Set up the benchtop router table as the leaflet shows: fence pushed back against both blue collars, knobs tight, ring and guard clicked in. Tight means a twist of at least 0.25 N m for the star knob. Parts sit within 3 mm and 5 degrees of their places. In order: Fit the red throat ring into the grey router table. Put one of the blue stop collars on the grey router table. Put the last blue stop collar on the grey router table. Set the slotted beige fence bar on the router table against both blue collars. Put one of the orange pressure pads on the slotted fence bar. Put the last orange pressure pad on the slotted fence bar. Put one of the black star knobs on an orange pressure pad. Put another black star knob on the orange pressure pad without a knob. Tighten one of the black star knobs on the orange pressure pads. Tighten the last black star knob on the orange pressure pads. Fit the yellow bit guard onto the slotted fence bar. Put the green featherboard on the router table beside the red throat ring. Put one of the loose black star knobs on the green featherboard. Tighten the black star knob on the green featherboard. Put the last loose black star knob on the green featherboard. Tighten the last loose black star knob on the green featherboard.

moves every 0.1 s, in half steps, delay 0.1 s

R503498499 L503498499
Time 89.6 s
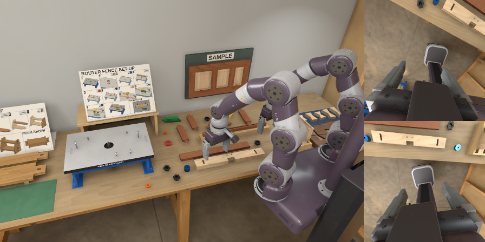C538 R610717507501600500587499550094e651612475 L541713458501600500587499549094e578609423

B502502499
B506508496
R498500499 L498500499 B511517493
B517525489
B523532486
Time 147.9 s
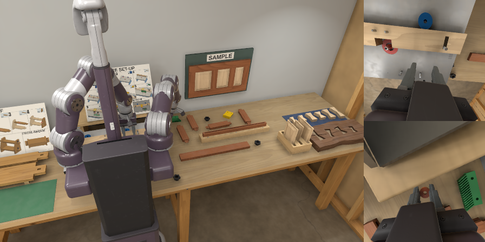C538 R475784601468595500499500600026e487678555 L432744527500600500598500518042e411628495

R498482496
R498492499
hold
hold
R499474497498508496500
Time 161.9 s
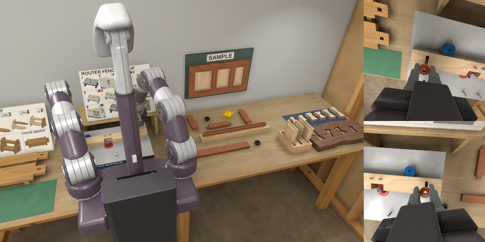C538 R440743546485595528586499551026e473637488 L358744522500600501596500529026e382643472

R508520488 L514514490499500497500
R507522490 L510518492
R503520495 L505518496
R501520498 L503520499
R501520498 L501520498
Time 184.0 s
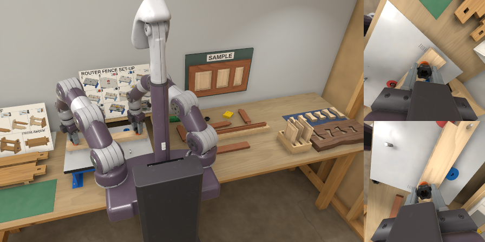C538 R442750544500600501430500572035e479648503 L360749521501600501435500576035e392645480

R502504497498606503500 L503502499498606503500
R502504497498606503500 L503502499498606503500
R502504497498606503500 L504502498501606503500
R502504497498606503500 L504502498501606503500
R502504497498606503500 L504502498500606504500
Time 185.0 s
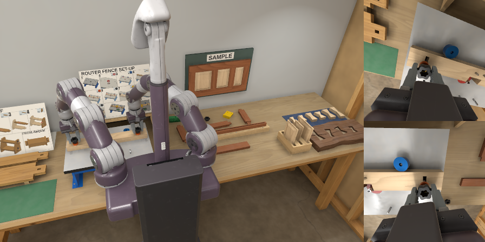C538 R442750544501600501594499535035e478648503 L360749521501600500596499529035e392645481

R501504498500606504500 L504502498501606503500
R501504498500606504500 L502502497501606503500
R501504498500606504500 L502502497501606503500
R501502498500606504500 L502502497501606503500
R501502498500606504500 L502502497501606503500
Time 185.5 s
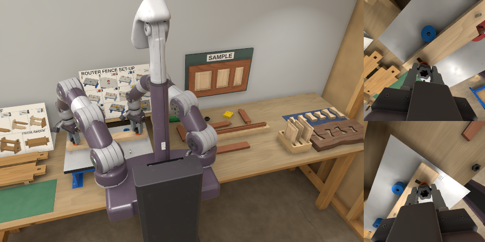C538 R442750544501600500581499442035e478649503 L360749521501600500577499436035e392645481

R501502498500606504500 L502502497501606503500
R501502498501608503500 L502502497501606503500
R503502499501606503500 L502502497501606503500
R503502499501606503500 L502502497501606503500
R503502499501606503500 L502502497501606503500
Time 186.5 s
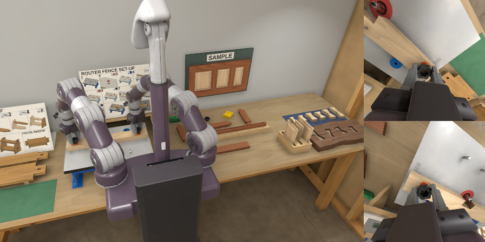C538 R442751544500600500442500418035e479649503 L360749521501600500437500423035e392645480

R504502498502500501515 L501502498502500501515
hold
R504502498
R504498498499494502500 L503496499500494500500
R504498498499456502500 L503496499500456500500
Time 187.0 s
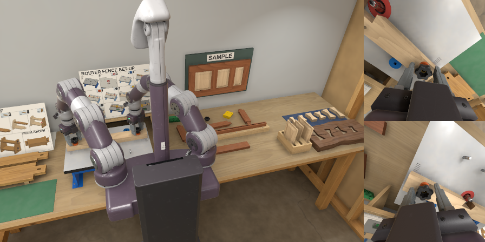C538 R442751544500600500443500418050e479649503 L360750521501600500437500422050e392645480

R503498499502416501500 L503496499502416501500
R503498499502398501500 L503496499502396501500
R502498497502394501500 L504498498500394500500
R502498497502392501500 L504498498500394500500
R503498499503392499500 L503498499500394500500
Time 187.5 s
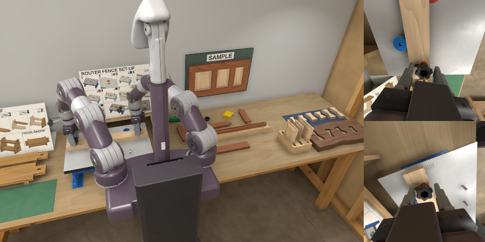C538 R442751544500600500521500402050e479649503 L360750521500600500514500401050e392645480

R503498499503394499500 L501498498501394498500
R503498499500394500500 L501498498501392498500
R502500497500394500500 L504498498500392500500
R504500498500394500500 L504498498500394500500
R504498498502394501500 L503498499502394501500
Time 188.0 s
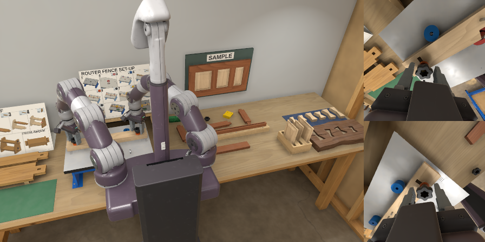C538 R442751544500600500594500466050e479649503 L360750521500600500591500459050e392645480

R503498499502394501500 L503498499502394501500
R503498499503394499500 L504498498501394498500
R503498499503394499500 L502498497501394498500
R501498498500394500500 L501498498500394500500
R501498498500394500500 L503498499500394500500
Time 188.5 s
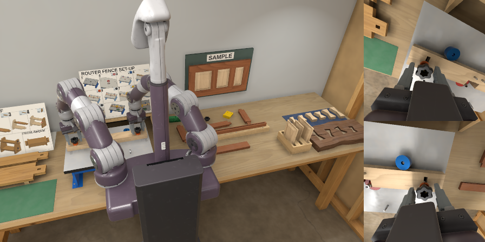C538 R442751544500600500579500561050e479648503 L360750521500600500583500555050e392645480

R504498498503394499500 L503498499501394498500
R504500498503394499500 L504496498503394499500
R504498498502394501500 L502496497502394501500
R503498499500394500500 L504498498500394500500
R503498499503392499500 L503498499501394498500
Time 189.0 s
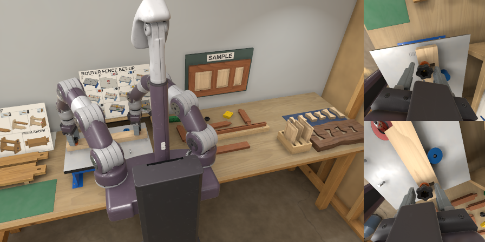C538 R442751544499600500491500600050e479649503 L360750521500600500498500600050e392645480

R501498498503392499500 L503498499501394498500
R502498497502394501500 L501498498500394500500
R504498498500394500500 L504498498502394501500
R504498498502394501500 L504498498502394501500
R503498499502402501500 L503498499500400500500
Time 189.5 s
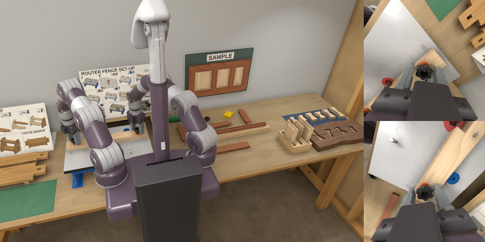C538 R442751544500600500411500545050e479649503 L360750521500600500414500552050e392645480

R503498499502440501500 L503496499500438500500
R503498499500478500500 L503498499500478500500
hold
R504500498500500500476 L502498497502500501476
hold
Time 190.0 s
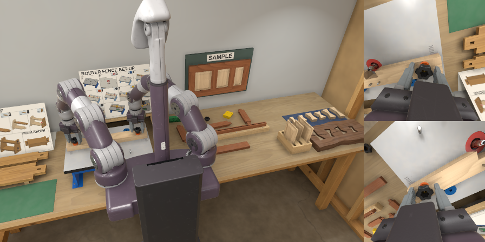C538 R442751544500600500400500509049e479649503 L360750521500600500401500516050e392646480

R502498497 L504496498500502500500
hold
R504498498500508500500 L503496499500508500500
R504498498500546500500 L503496499500544500500
R504498498500586500500 L504496498499584502500
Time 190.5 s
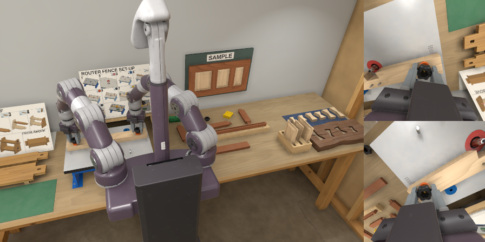C538 R442751544500600500401500516035e479649503 L360750521500600500403500523035e392645480

R502498497500602500500 L504496498499604502500
R502498497500606500500 L504496498499606502500
R502498497497606501500 L504496498499606502500
R502498497497606501500 L504496498499606502500
R502498497497606501500 L504496498499606502500
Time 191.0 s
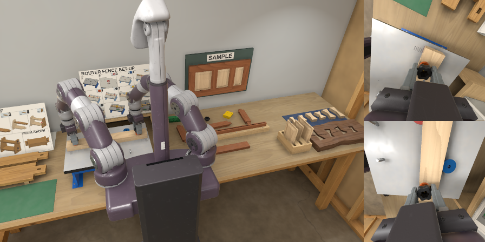C538 R442751544500600501457499590035e479648503 L360750521501600500463500593035e392645480

R502498497497606501500 L504496498499606502500
R502498497497608501500 L504496498499608502500
R502498497496608502500 L504496498499606502500
R502498497496606502500 L504496498501606503500
R502498497496606502500 L504496498501606503500
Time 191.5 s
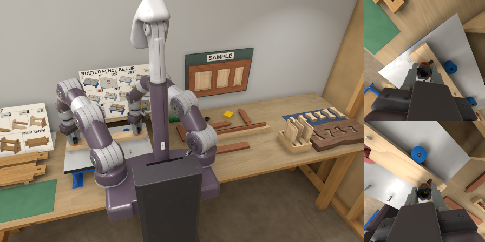C538 R442751544501600501554499584035e479648503 L360750521501600500559499581035e392646480

R502498497498606503500 L504496498501606503500
R502498497498608503500 L502496497501606503500
R502496497498608503500 L502496497501608503500
R502496497498606503500 L502496497501606503500
R502496497498606503500 L502496497501606503500
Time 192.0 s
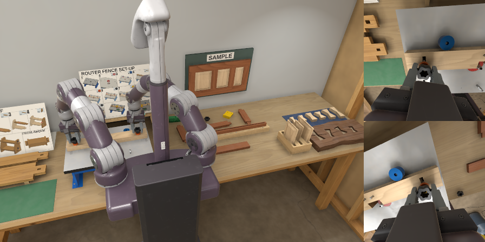C538 R442751544502600501600498500035e478649503 L360750521501600500600499493035e392646480

R502496497500606504500 L502496497501606503500
R502496497500606504500 L502496497501606503500
R502496497500608504500 L502496497501608503500
R503496499500608504500 L502494497501608503500
R503496499500606504500 L502494497501606503500
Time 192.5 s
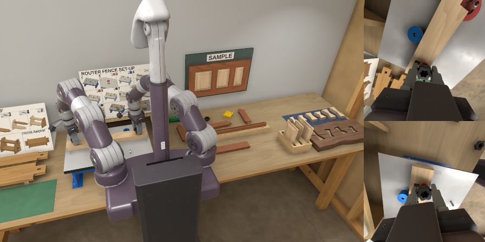C538 R442751544501600500553499415035e478649503 L360750521501600499547499412035e392646480

R504496498501606503500 L502494497502606501500
R504496498501606503500 L502494497502606501500
R502496497501606503500 L501494498502606501500
R502496497501600503500 L501494498502598501500
R504496498501562503500 L501494498502562501500
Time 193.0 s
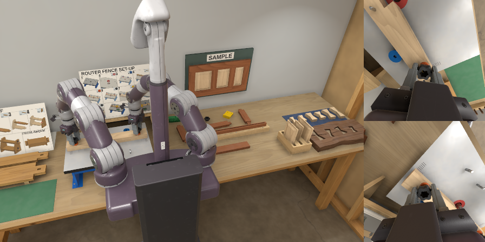C538 R442751544501600500458500409035e479649503 L360750521501600499452500412035e392646480

R504496498501522503500 L501494498502522501500
L501494498502504501500
hold
hold
R504496498502498501515 L501494498502498501515
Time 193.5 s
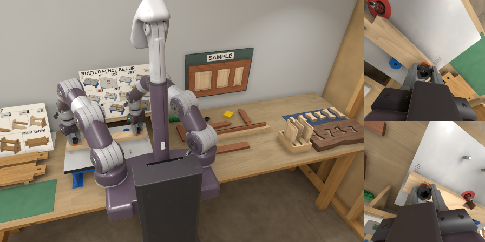C538 R442751544500600500441500419035e479649503 L360750521501600499436500423035e392646480

hold
R502496497501500503500
hold
R502500501500492500500 L503500499500492500500
R502500501500454500500 L503498499500456500500
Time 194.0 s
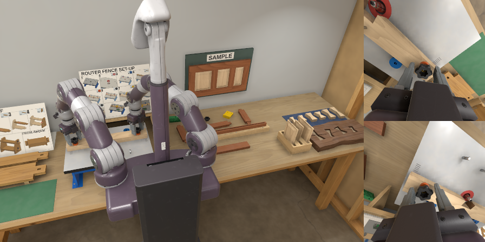C538 R442751544500600500442500418050e479648503 L360750521500600500437500422050e392646480

R501498498502414501500 L504498498500416500500
R504498498502396501500 L504498498500396500500
R504498498502394501500 L504496498502394501500
R504498498502394501500 L503496499502394501500
R501498498501394498500 L503498499501394498500
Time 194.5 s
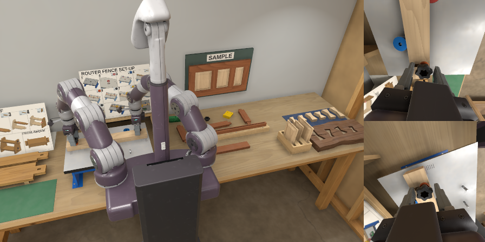C538 R442751544499600500521500402050e479649503 L360750521500600500514500401050e392646480

R501498498501394498500 L501498498501394498500
R503498499502394501500 L501498498500394500500
R504498498502394501500 L504498498500394500500
R504498498500394500500 L504496498500394500500
R504498498500394500500e498506503 L504496498500394500500e497496505
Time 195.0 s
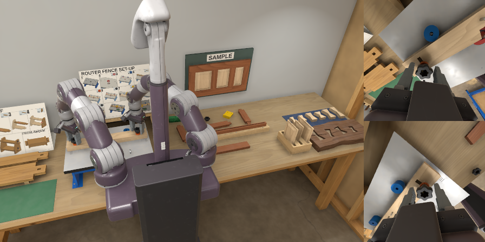C538 R442751544500600500594500465050e479649503 L360750521500600500591500459050e392646480

R503498499502394501500 L503498499503394499500
R501498498502394501500 L503500499503394499500
R502498497503394499500 L501498498500394500500
R503496499503394499500 L501496498500394500500
R503498499502394501500 L504496498501394498500
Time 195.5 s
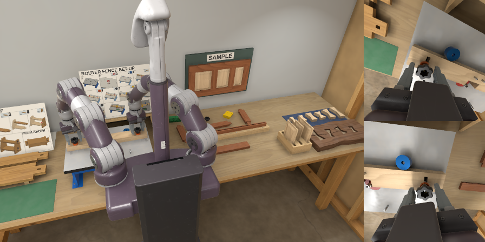C538 R442751544500600500579500561050e479649503 L360750521500600500584500555050e392645481

R503498499500394500500 L504496498501392498500
R504498498501394498500 L503498499500392500500
R504498498503392499500 L503498499502394501500
R504498498502394501500 L504498498502394501500
R501498498502394501500 L502496497500394500500
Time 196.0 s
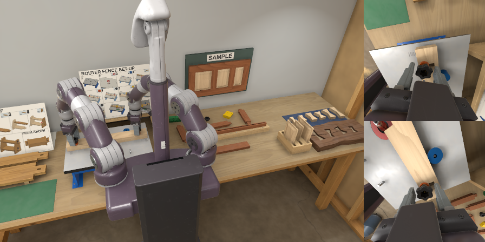C538 R442751544500600500491500600050e479649503 L360750521500600500498500600050e392645481

R501498498502394501500 L501498498501394498500
R503498499503394499500 L503498499503394499500
R503498499503394499500 L504498498502394501500
R504498498502394501500 L504496498500394500500
R504498498500400500500 L503496499500402500500
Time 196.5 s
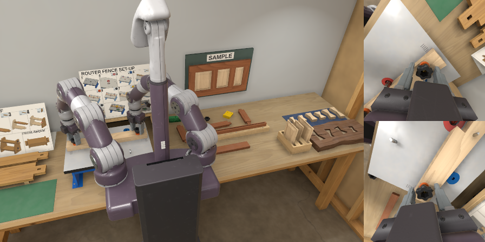C538 R442751544500600500411500546050e479649503 L360750521500600500414500552050e392645480

R503498499500438500500 L503498499500438500500
R501498498502478501500
hold
R504498498500502500476 L502496497502500501476
hold
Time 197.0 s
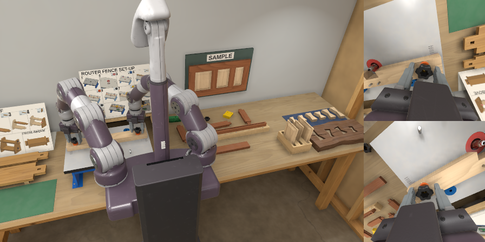C538 R442751544500600500400500509050e479649503 L360750521500600500401500516045e392645481

hold
hold
R503498499500506500500 L503498499500508500500
R503498499500544500500 L503498499500546500500
R503498499500586500500 L503498499499584502500
